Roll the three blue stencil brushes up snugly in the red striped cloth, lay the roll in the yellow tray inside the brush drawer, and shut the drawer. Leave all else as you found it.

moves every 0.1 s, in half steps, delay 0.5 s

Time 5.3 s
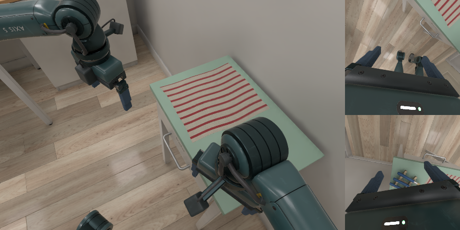C557 R523613277499600500421500561110e550568207 L459605332500600499579500438110e384559330

hold
B502501499
B505505495
B511510489
B517515484
B523520480
B527524475
B531528471
B535530468
B538533465
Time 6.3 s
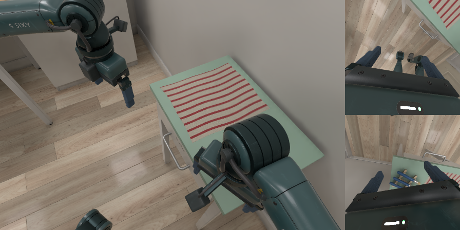C557 R524613279499600500422500563110e550568209 L462604336500600499577500436110e387559337

B540534463
B542535462
B543536462
B542536462
B540535463
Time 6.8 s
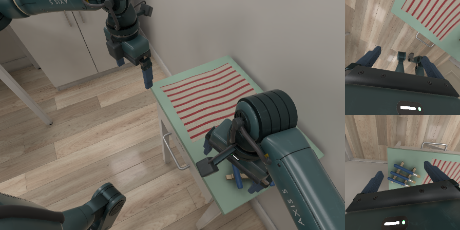C557 R530613291499600500430500571110e548568218 L475605354499600499570500428110e401559363

B538533465
B536530467
B533527470
B528524474
B523521478
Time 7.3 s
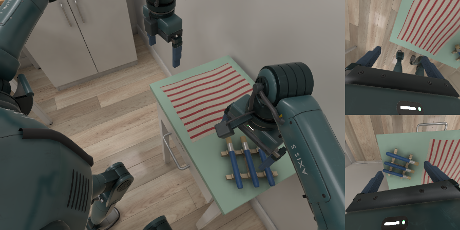C557 R541613305499600500441500581110e548568230 L495605375499600499559500419110e423559394

B518517483
B513512488
B508507493
hold
hold
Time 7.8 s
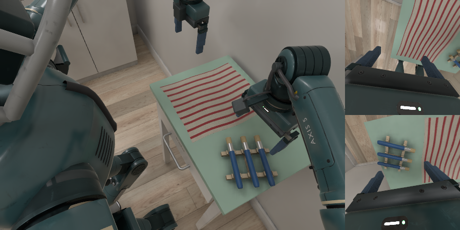C557 R549614313499600500449500586110e549568237 L510605388499600499550500414110e439559412

hold
hold
hold
R496510495500528500460 L478512507500472500460
R491520492500556500460 L457524515500444500460
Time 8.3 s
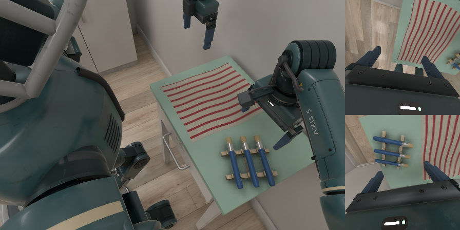C557 R552614316499600500452500588110e549568241 L516605392499600499547500412110e447559420

R488522490500566500460 L446530520500432500460
R488522490500566500460 L445528519500430500460
R489522491500566500460 L446528517500432500460
R489524491500566500460 L445530519500430500460e441510514
R491524489500566500464 L446530520500430500460e440508511
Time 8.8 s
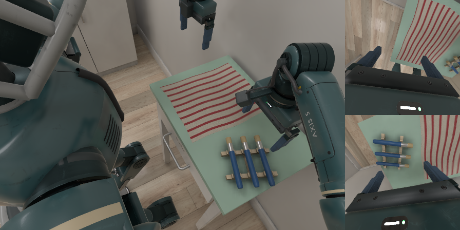C557 R551616315499600500470500595099e549569240 L511607393499600499564500423098e442560422

R491522489500566500500 L446528520500430500460
R489522491500566500500 L447528518500430500467
R489522491501568498500e498500489 L445530519500430500500
R488522490501566498500 L447528518501434498500
R488522490500566500500 L453524517501440498500
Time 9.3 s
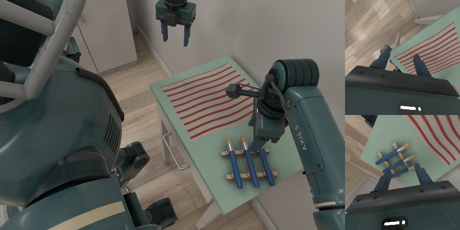C557 R548622312499600500531500595054e549571237 L496615398500600500597500478053e426564426

R489524491502566501500 L473514508500464500500
R491522489500566500500 L491506503499488502500
R491522489500564500500
R491520492500558500500 L500500500500500500500
R493512496500538500500
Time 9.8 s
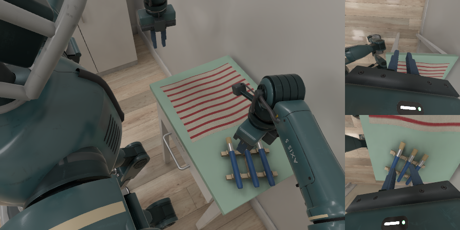C557 R545628309500600500580500559036e549573234 L482622403501600500592499539020e411569427

R497506498500518500500
hold
hold
hold
R495512489
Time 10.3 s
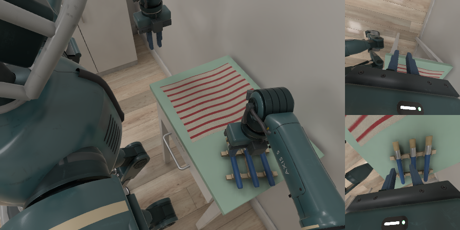C557 R543633307500600500599500513036e548575232 L481623403500600500590500544020e409570427

R490524479500502500500
R491534482
R496538492501502498500
R498538496e499506497
R501532498e500504500
R502518501e501504503
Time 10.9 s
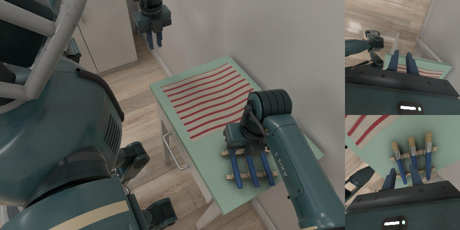C557 R542635305500600500600500509036e548576230 L481623403500600500590500544020e409570427

Re500506500
hold
hold
R500500500500500500494
hold
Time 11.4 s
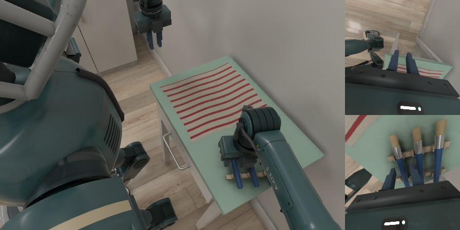C557 R541644303501600500600499507036e547579229 L481623403500600500590500544020e409570427

R500498500500500500494
R500500500500500500494
R500500500500500500494
R500500500500500500494
R500500500500500500494
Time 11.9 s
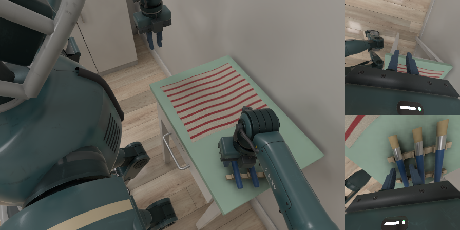C557 R541644303500600500600500507031e547579229 L481623403500600500590500544020e409569427

R500500500500500500494
R500500500500500500494
hold
R500496500500500500494
R500474500
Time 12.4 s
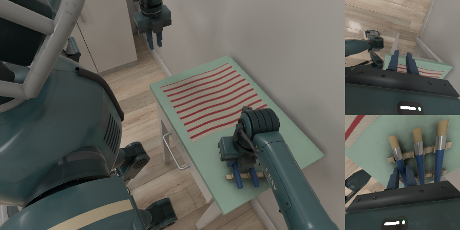C557 R541644303500600500600500507018e547579229 L481623403500600500590500544020e409569427

R498452506
R490450534500494500500
R481464569499486502500
R475484596499482502500
R472498608500480500500
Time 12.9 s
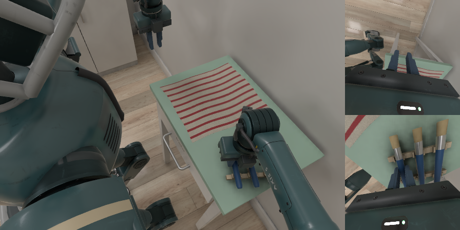C557 R541642303500600500600500507015e547578229 L481623403500600500590500544020e409569427

R471504613501478498500e499496617
R471504613501478498500 Le500500500
R470504614501478498500
R471506613502480501500
R472510608502480501500 L500502500
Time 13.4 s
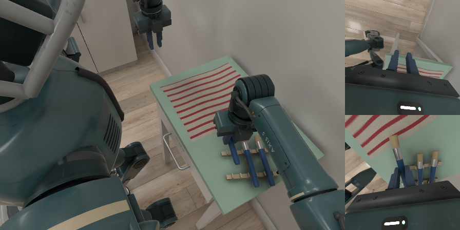C557 R537634319500600500598500517015e550576242 L481623403500600500590500544020e409569427

R474514598501482498500
R484530568501486498500
R493546536
R498552513502498501500
R501544503
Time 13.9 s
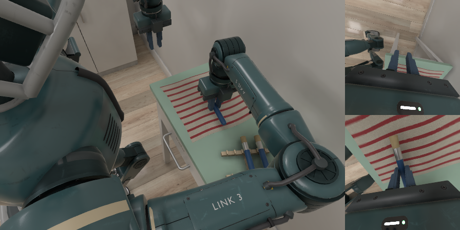C557 R528636352500600499592501538015e544576279 L481623403500600500590500544020e409569427

R500526500
hold
hold
R501504498500500500510
R501504498500500500509
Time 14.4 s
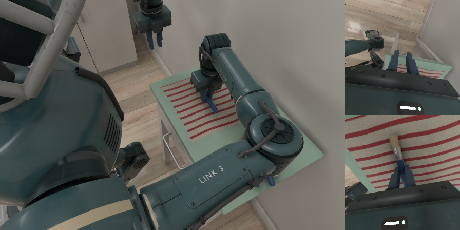C557 R525646362500600500590500544015e539582288 L481623403500600500590500544020e409569427

hold
hold
R500500500
R500480500
R503454495
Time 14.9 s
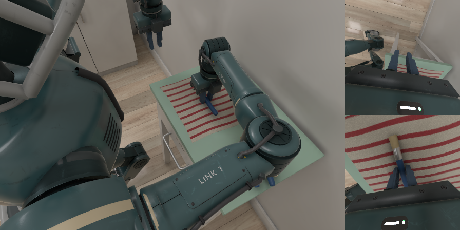C557 R525647362500600500590500544024e539582288 L481623403500600500590500544020e409569427

R513440473501504498500
R524442446500508500500
R537462419500512500500
R546484401500514500500
R551494394500514500500
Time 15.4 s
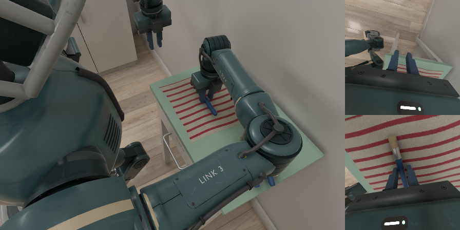C557 R525642362500600500590500544024e540580288 L481623403500600500590500544020e409569427

R548496395499516502500
R549496393499516502500
R549496393499516502500
R547496397498514499500
R545496403498514499500
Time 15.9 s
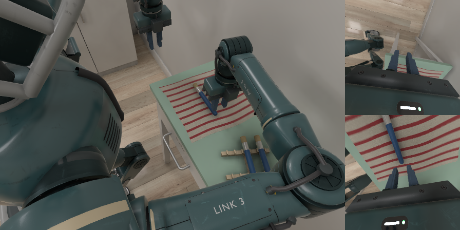C557 R535634340501600501594499535024e548575266 L481623403500600500590500544020e409569427

R537496422497512501500
R528496439499508502500
R515498467500504500500
R506500487
hold
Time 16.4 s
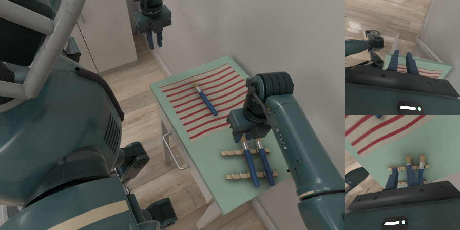C557 R548632313501600501598499521024e549575237 L481623403500600500590500544020e409569427

hold
R499518497499510502512
R501534496499516502500
R502542497498512499500
R501540498498506499500
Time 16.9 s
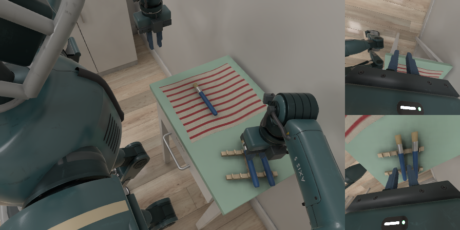C557 R552632304500600500599500517024e547575229 L481623403500600500590500544020e409569427

R500536500
R500530500
R500518500
hold
hold
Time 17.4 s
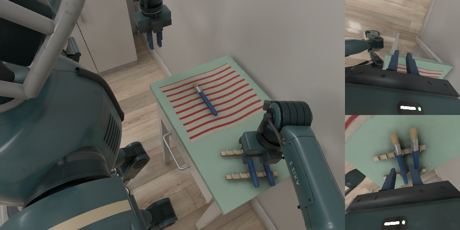C557 R552640304500600499600500508036e547578229 L481623403500600500590500544020e409569427

R500500500500500500494
hold
hold
R500500500500500500494
hold
R500500500500500500494
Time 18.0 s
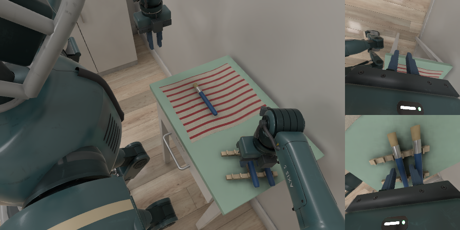C557 R552644304500600499600500508036e548580229 L481623403500600500590500544020e409569427

hold
R500500500500500500494
hold
R500500500500500500494
hold
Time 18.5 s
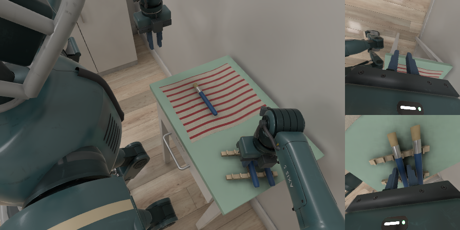C557 R552644304500600499600500508018e547580229 L481623403500600500590500544020e409569427

hold
R500496500
R500472500
R496450507e502474501
R479450536502494501500e507472529 Le500500500
R459466566500488500500
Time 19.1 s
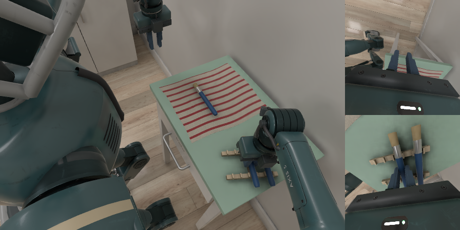C557 R552644304500600499600500508015e547580229 L481623403500600500590500544020e409569427

R446486589500482500500
R439498599500480500500
R437504602500480500500
R436504604500480500500
R436506604502480501500
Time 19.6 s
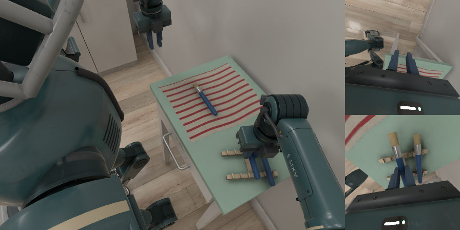C557 R548635311500600499599500512015e549575236 L481623403500600500590500544020e409569427

R436506604503480499500
R438506601503480499500
R443512590500482500500
R460528564500486500500
R477546538
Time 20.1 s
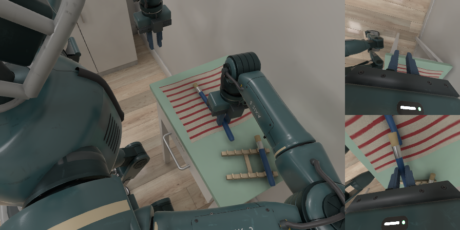C557 R531635338500600499595501531015e549576265 L481623403500600500590500544020e409569427

R493550514503498499500
R498546503
R500526500
hold
hold
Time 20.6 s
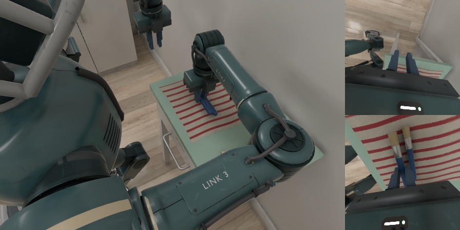C557 R518641358500600499590501544015e541580286 L481623403500600500590500544020e409569427

R501506498500500500510
R501506498500500500509
hold
hold
R501500498
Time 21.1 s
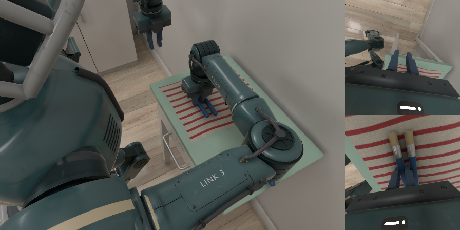C557 R518647358500600500590500544015e540583287 L481623403500600500590500544020e409569427

R501476498
R503450495
R522438471500504500500
R546448444500510500500
R566468422500514500500
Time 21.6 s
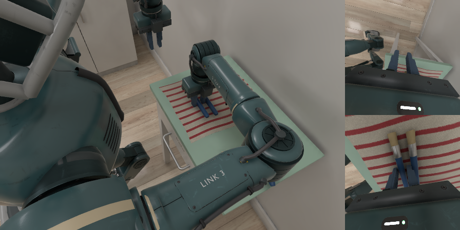C557 R518647358500600500590500544024e540583287 L481623403500600500590500544020e409569427

R575486408500516500500e533482399
R578494403499516502500
R578494403497516501500
R578494403498518499500
R578496403500518500500
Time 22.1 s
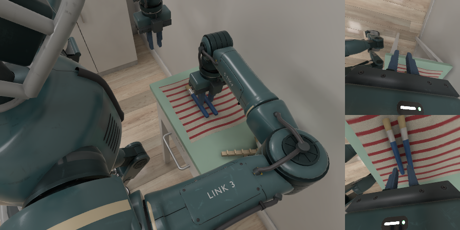C557 R527634348500600500592500538024e546577275 L481623403500600500590500544020e409569427

R577496405500516500500
R574496410498516499500
R561498425498512499500
R546498444500510500500
R527498467
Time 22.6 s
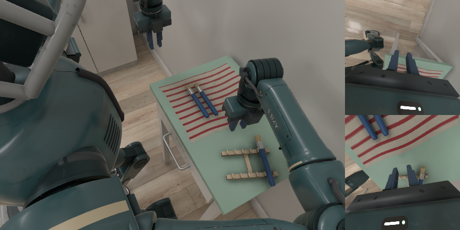C557 R546633325500600500597500525024e550575252 L481623403500600500590500544020e409569427

R510500488
R501500498
hold
hold
R500500500
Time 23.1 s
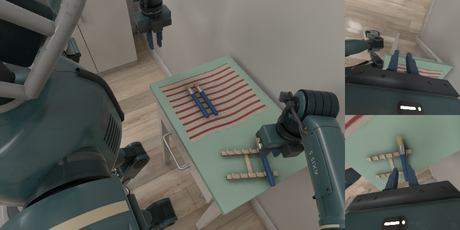C557 R563632305500600500599500513024e548575230 L481623403500600500590500544020e409569427

R500504500500502500512
R499526504500508500500
R499548509499512502500
R499556509
R501548503
R500528500
R500510500
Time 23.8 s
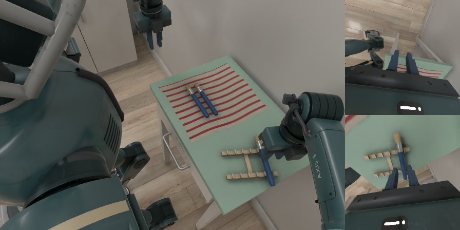C557 R563633304500600500599500512034e548576231 L481623403500600500590500544020e409569427

hold
hold
R500500500500500500494
hold
R500500500500500500494
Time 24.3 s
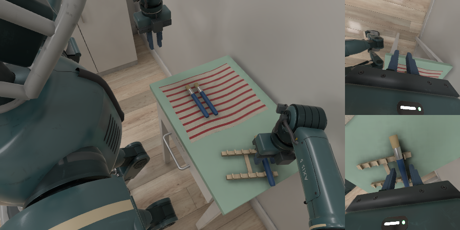C557 R563644306499600500600501507036e548580232 L481623403500600500590500544020e409569427

hold
R500500500500500500494
hold
R500500500500500500494
hold
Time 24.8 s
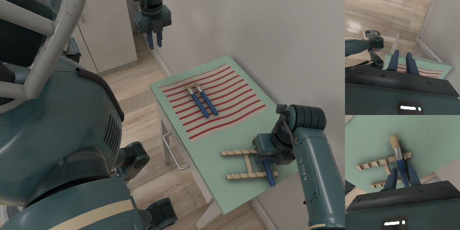C557 R563644306499600500600501507025e548580232 L481623403500600500590500544020e409569427

R500500500500500500494
hold
R500484500
R499456502e501474498
R481444518501496498500
